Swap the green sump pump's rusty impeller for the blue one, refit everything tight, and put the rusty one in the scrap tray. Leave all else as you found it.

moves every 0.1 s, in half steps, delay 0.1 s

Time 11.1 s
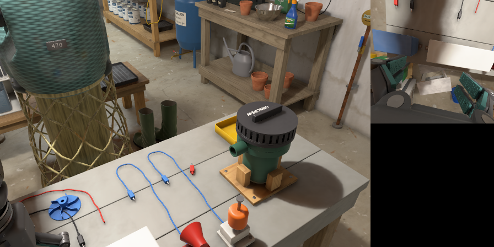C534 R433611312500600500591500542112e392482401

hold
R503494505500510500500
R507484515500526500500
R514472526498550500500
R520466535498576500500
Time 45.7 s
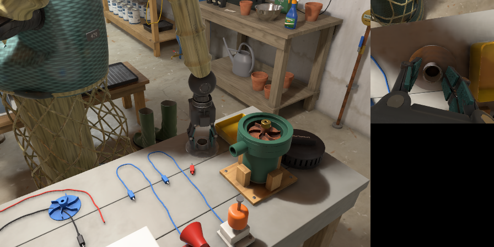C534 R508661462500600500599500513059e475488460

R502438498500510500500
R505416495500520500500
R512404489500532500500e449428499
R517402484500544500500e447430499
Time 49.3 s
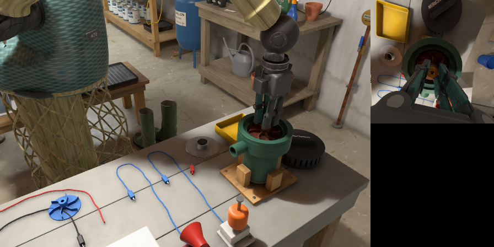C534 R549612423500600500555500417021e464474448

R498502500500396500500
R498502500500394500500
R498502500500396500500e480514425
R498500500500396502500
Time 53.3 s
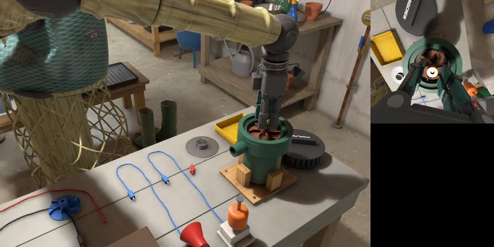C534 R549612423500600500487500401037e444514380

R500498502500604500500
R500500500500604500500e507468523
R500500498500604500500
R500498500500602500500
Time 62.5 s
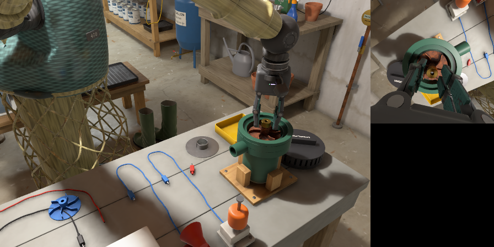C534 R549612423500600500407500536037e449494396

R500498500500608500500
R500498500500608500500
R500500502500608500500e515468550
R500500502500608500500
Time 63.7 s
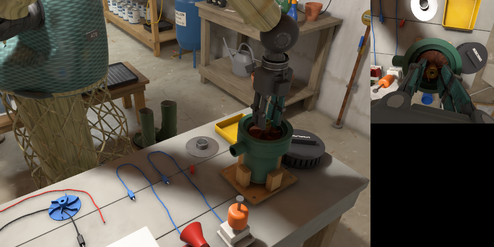C534 R549612424500600500596500528037e460475434

R500500498500598500500
R500500500500602500500
R500498502500606500500e518500568
R498500502500608500500
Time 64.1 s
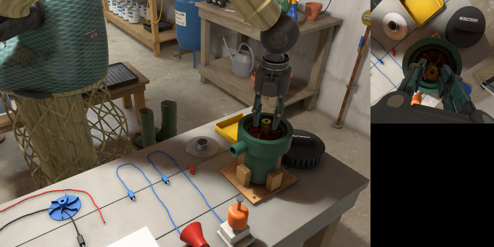C534 R549612423500600501593500463037e463474447

R498500500500602500500
R500500500500594500500e517508560
R500500500500584500500e508506529
R500500500500568500500e501502506
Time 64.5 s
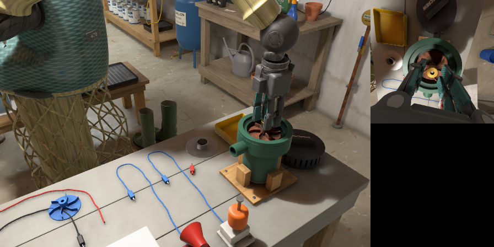C534 R549612424500600500532500405037e467475461

R500500498500548500500e501502504
R500498500500522500500
R498500502
hold
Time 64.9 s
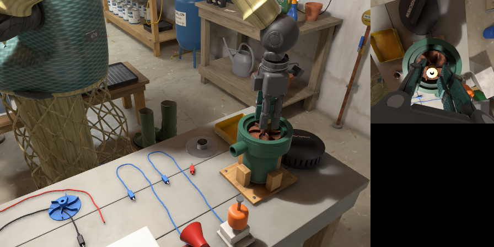C534 R549612423500600500503500400037e467475463

R500500500500500500463
hold
hold
hold
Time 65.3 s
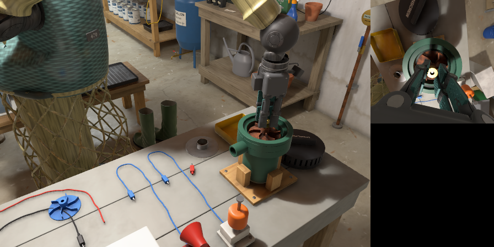C534 R549612423500600500503500400021e467475463

R500500500498486500500
R500500500498456500500
R500500500500428500500e487492448
R498500500500406500500
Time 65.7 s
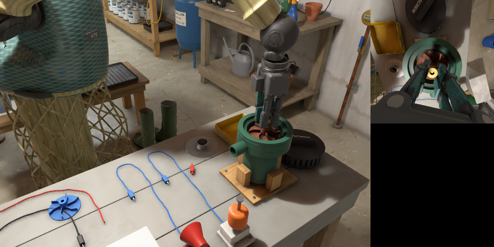C534 R549612423500600500526500403021e467475461

R498500500500394500500
R500500500500392502500e480498423
R500500500500392502500
R500500500502392500500
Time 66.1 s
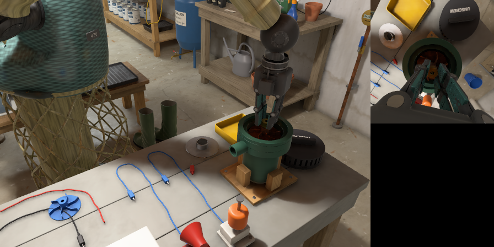C534 R549612423500600499587500451021e463474446

R500500500502392500500
R500500500500392502500e480516423
R500500500500390502500
R500500500502390500500
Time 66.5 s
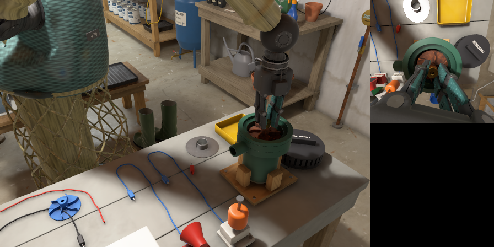C534 R549612423500600499595500532021e459475430

R498500500502392500500
R500500500500392500500e481530430
R500500500500392500500
R500500500500392502500
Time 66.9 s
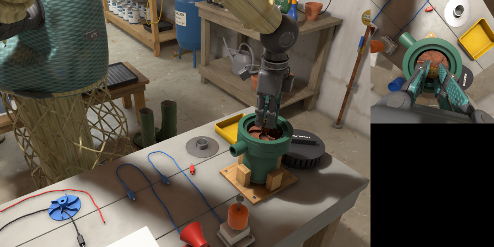C534 R549612423500600500540500592021e454481415

R500500500500390502500e484538442
R500500500500390500500
R498500500500392500500e485538448
R498500500500392500500
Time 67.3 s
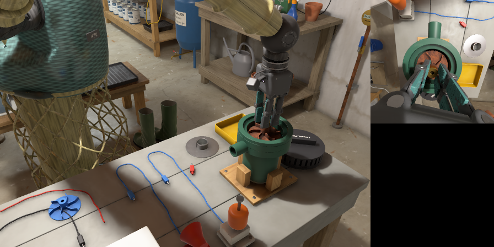C534 R549612423500600500468500595021e451488403

R498500500500392500500
R500500500500390500500e489540459
R500500500500390500500
R500500500500392500500e491538467
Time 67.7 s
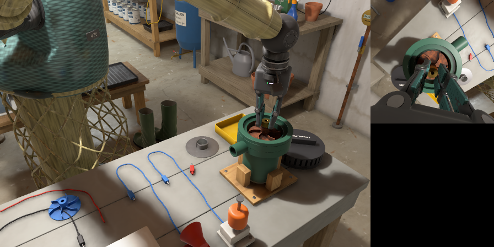C534 R549612423500600500405500530021e448496393

R500500500500394500500
R498500500500394500500e492534473
R498500500500396500500
R500500500500396500500e495534478
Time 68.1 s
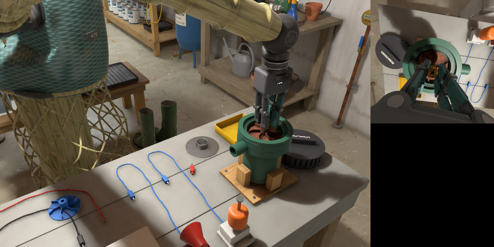C534 R549612423500600500413500451021e446504387

R500500500500396500500
R500500500500396500500e496530482
R498500500498400500500
R498500500500412500500e497524486
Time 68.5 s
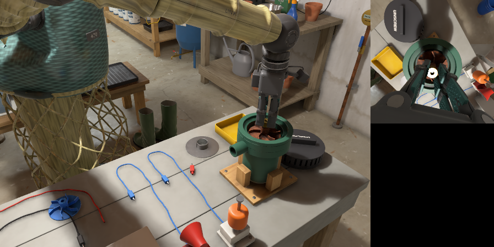C534 R549612423500600500474500404021e445511382

R500500500500428500500
R500500500498460500500
R500500500498488500500
hold
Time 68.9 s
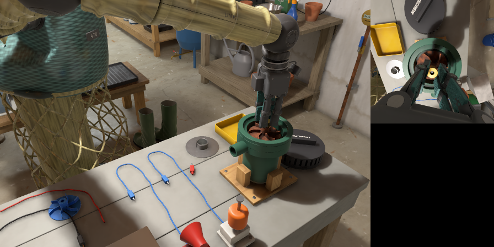C534 R549612423501600500516500401021e444514380

hold
R498500500500502500516
hold
hold
hold
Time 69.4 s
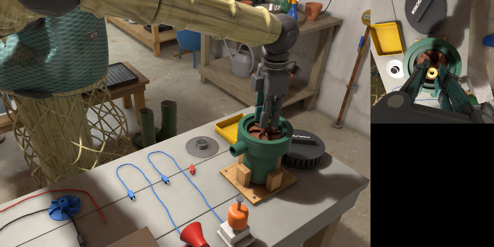C534 R549612423501600500516500401033e444514380

R500500502500508500500
R500500502500542500500e503494505
R500500502500578500500
R500498502500594500500e505478513
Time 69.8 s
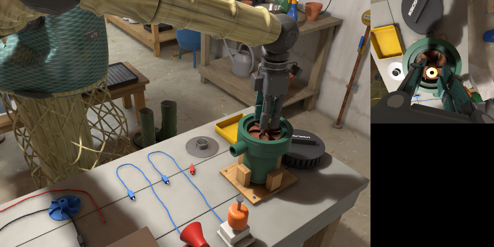C534 R549612423501600500502500400037e444514380

R500498502500600500500
R500500502500602500500e506472517
R498500500500604500500
R500498500500604500500e507470521
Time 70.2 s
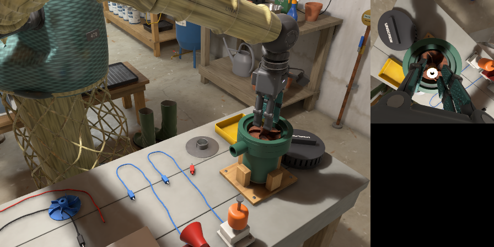C534 R549612424500600500434500425037e446508384

R500498502502606500500
R500498500502608500500e507468525
R500498500500608500500
R500500502500606500500e511468530
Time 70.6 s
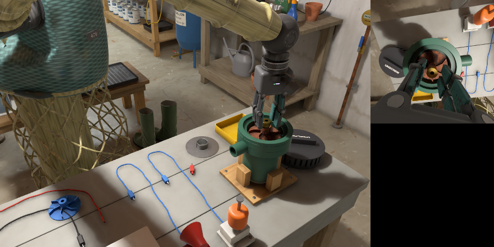C534 R549612423500600500400500497037e447501389

R500498502500608500500
R500500500500608500500e510466537
R500498500500608500500
R498498500500608500500
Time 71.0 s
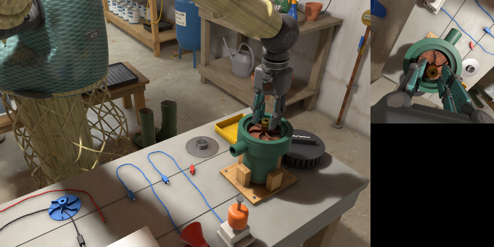C534 R549612423501600500430500572037e449493396

R500498500500606500500e513466544
R500500502500606500500
R500500500500608500500
R500498500500608500500e515468554
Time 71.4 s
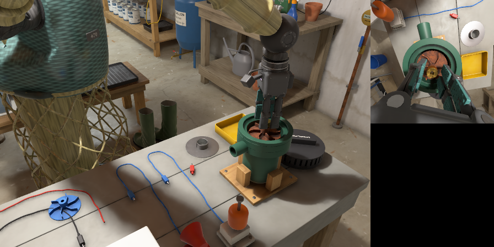C534 R549612423500600500505500600037e452485407

R500498502500606500500
R500500500500608500500
R500500500500608500500
R500498502500606500500e515478562
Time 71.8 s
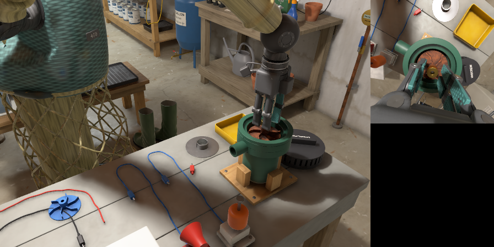C534 R549612423500600500577500564037e456478420

R498498502500606500500
R498500500500608500500
R500500500500608500500e518490568
R500500502500606500500
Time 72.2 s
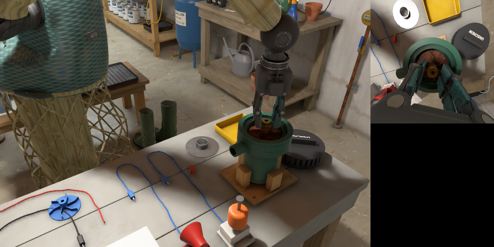C534 R549612423500600500599500486037e460474435

R500500500500606500500
R500498500500608500500
R500498500500604500500e516502568
R500500500500586500500
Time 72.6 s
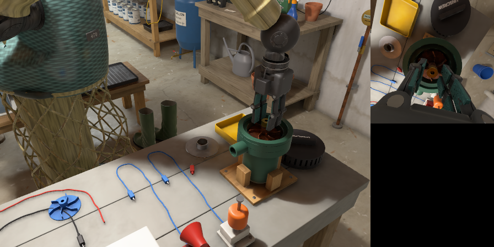C534 R549612423500600501557501418037e464474451

R498502500498564500463
R498500500498534500500
R500500502500510500500
R500498500
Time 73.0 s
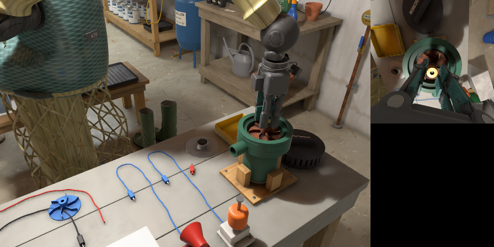C534 R549612423500600500512500401027e467475461

R500498500500496500500
R500498500500472500500e493494475
R500498500500442500500
R500498500500416500500
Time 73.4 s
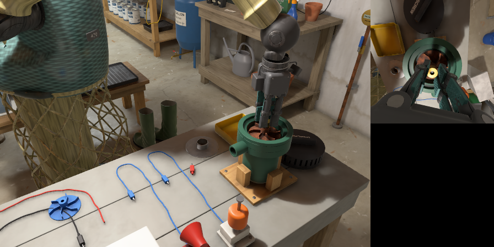C534 R549612423500600500519500402021e466474459

R500498500500398500500e479494429
R500498500500392500500
R500498500502390500500
R500498500502390500500
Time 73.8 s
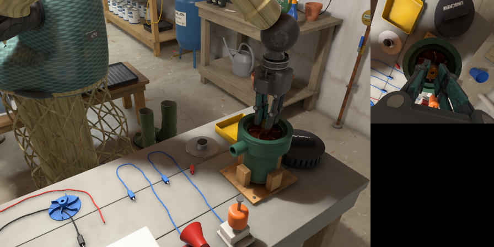C534 R549612423500600499579500439021e463473445

R500498500500392500500e480510423
R500498500500392500500
R500498500502392502500
R500498500500392502500e480524426
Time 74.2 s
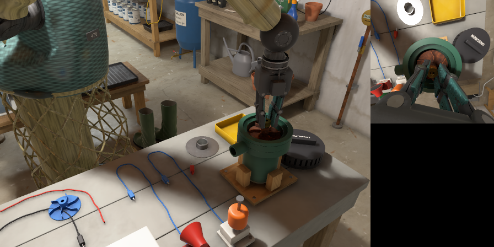C534 R549612423500600499598500518021e458475429

R498498500500392500500
R498498500502392500500
R498498500500392502500
R498498500500392500500e483536438
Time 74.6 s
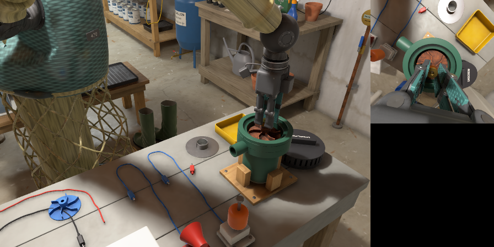C534 R549612423500600500553500585021e454481415

R500498500500392500500
R498498500500392502500
R498498500500392500500e487540448
R498498500500392500500
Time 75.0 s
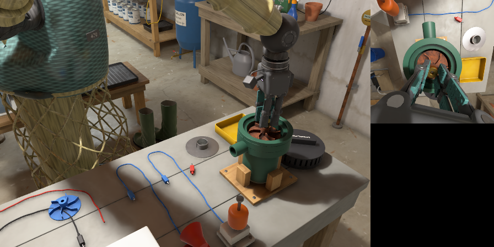C534 R549612423500600500473500596021e451488403

R498500500500390500500
R498500500500390500500e490540461
R500500500500392502500
R500500500500394500500e491538467
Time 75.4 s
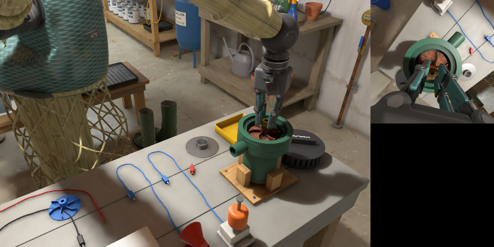C534 R549611423500600500410500544021e448497393

R498500500500396500500
R498498500500396500500e492534473
R498496500500396500500
R498494500500396500500e493528479
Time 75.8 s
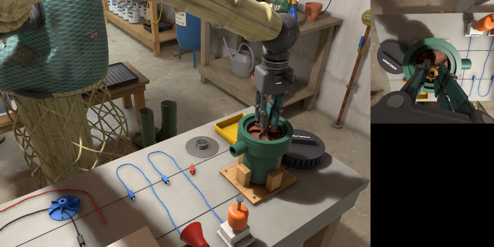C534 R549611423500600500403500475021e446504386

R498492500500398500500
R500490500500398500500e494526483
R498486500498396500500e494526483
R498486500500402500500e493520485
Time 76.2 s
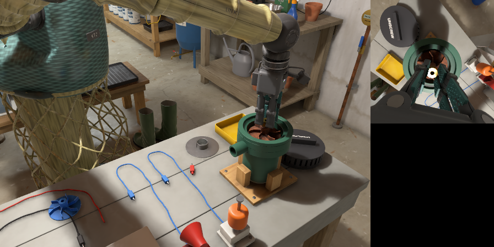C534 R549611423500600500458500409021e445511382

R500496502500416500500e498518490
R501500504500442500500
R500500502500474500500
R498498502500494500500
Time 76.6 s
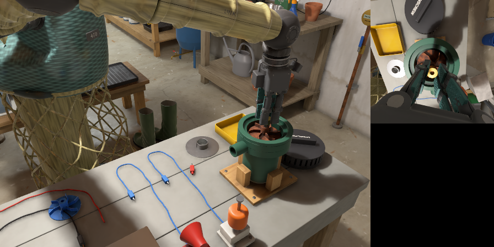C534 R549609423500600500519500402021e444514379

hold
hold
R500484502
R494468501500504500500
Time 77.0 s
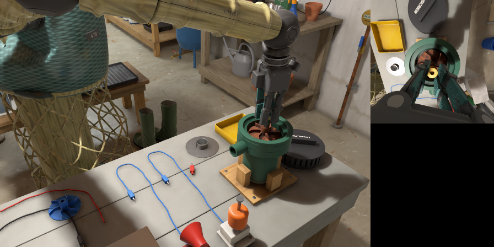C534 R549609423500600500521500402021e444514379

R467462501500514500500
R438468499500528500500e451470473
R417484493500540500500e437472464
R405508487500550502500e431476462
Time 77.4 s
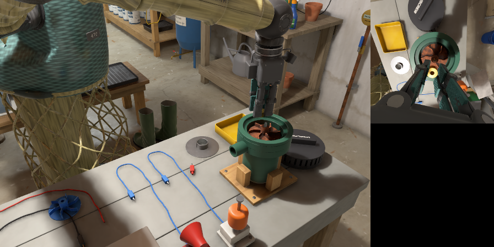C534 R544603423501600500514500401021e437509377

R402528482502558502500e433484463
R406538479502562502500e433488465
R411546474500566502500e440496468
R418554470500570502500e447500472
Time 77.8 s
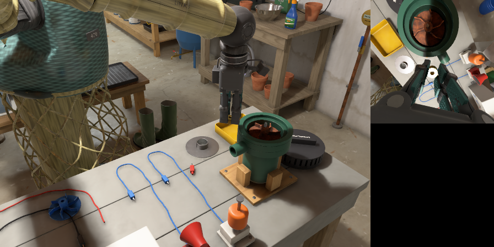C534 R522607420501600500468501405021e422504368

R425562467500572502500e454506475
R430568468500572502500e458514474
R436574469500570500500
R444578467500568500500
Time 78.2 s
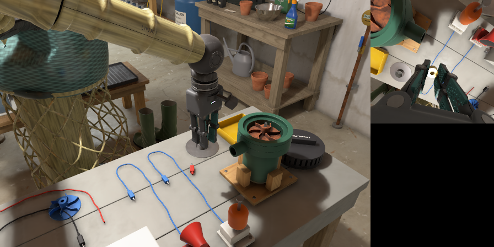C534 R504621413500600500424500435021e412506362

R453584469500564500500e486528484
R460588474500560500500e495538485
R471592478500554500500e508540490
R480592482500546500500e517542494
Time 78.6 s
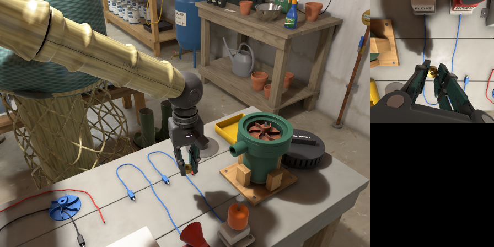C534 R493640406500600500402500479021e408512358

R488580490498532500500e522540497
R495564497498520500500
R498544500500512500500
R498528502
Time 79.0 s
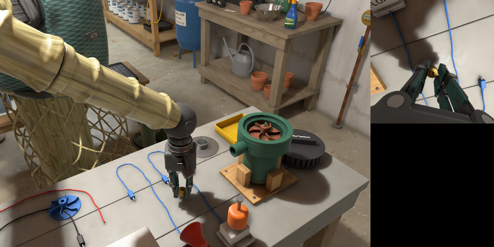C534 R490658403500600500400500506021e413521358

R500514502
R500508500500498500519
hold
hold
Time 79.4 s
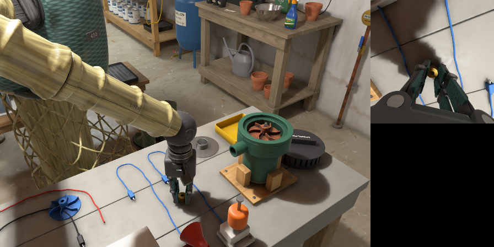C534 R490662403500600500400500507024e414523358

hold
R500498502
hold
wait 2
R500484500
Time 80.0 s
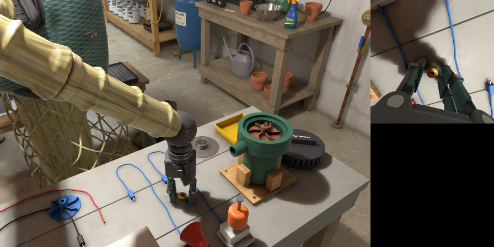C534 R490662403500600500400500507040e415523358

R500464502500500500503e483480497
R501438506e475470497
R502416510500500500508e471456500
R510404516e475448505
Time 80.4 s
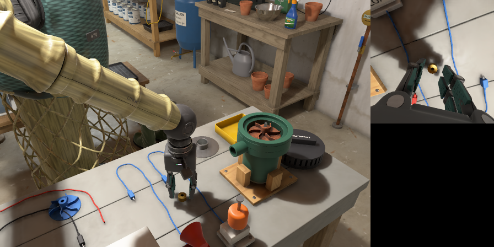C534 R490657403500600500400500507043e411519358

R515402521500500500504e482450510
R523404524e490456512
R530404526500500502505e499456516
R539408529e508458521
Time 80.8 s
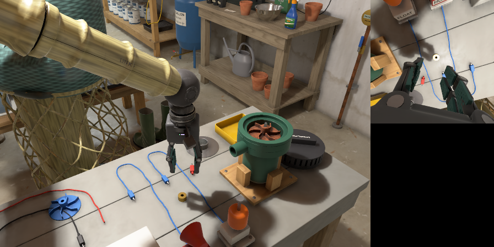C534 R494633407501600500400501507052e407508359

R547412527e518460525
R557418527e526464527
R565424527e537470531
R575436527e548478533
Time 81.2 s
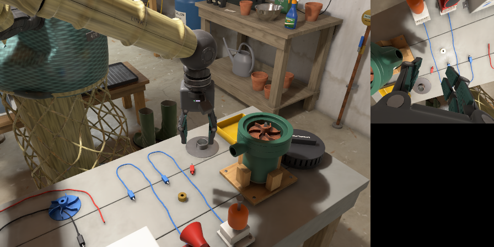C534 R504614413500600500400500507058e410499365

R583446527500500498495e556486535
R589460526e563494538
R595474523500500500492e572504542
R600490520e577514543
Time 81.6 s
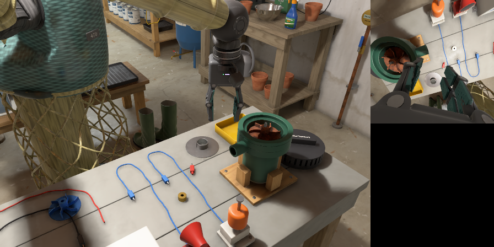C534 R522601419500600500400500507053e422495373

R600504518500500498495e576524541
R591524514e574532540
R577540508e567538535
R546556505e547540519
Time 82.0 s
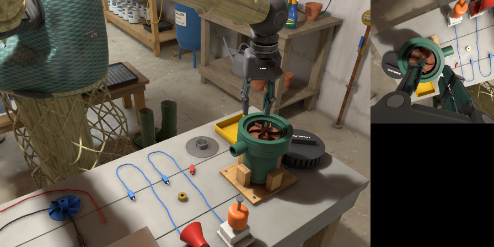C534 R543602423499600500400499507042e439500382

R517564503e526536505
R502554500
R498534498
R498516500
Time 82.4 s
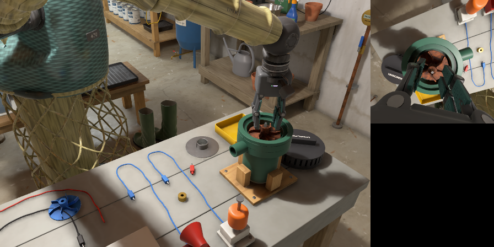C534 R549614423500600500400500507042e447508385

hold
hold
R500500498500500500460
R500500500500500500460
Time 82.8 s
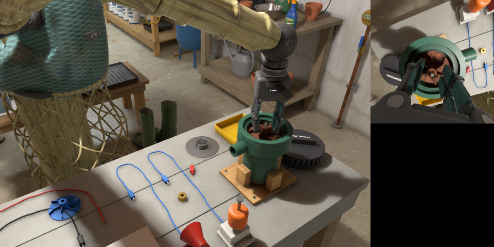C534 R549616424500600500400500507042e447509385

R500500500500500500462
hold
hold
hold
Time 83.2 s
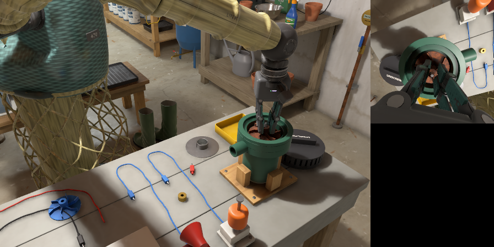C534 R549616423500600500400500507018e447509385

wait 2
R500484502
R500466502
R498446502e487476499
R498434502e485474499
